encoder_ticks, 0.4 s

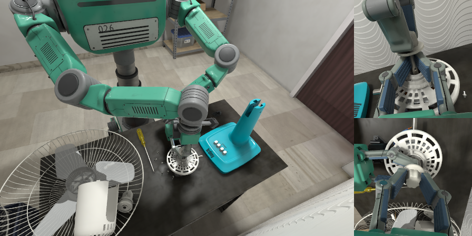R joints 72 -7 118 52 57 101 163, 600 25 144, -1 0 -100, 92 -38 -1, 22. L joints 73 14 60 95 -28 82 121, 598 24 105, 98 -20 1, -20 -98 0, 6. Torso joints 276. Base. Camera 839 -173 649, -56 36 -75, 48 88 6
2873,1970,3396,2640,2697,3202,3907,22,2879,2208,2734,3126,1726,2976,3425,6,276,0,0,2048

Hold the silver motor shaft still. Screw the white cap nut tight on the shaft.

2874,1971,3396,2638,2697,3203,3906,36,2878,2209,2733,3129,1727,2977,3424,0,276,0,0,2048
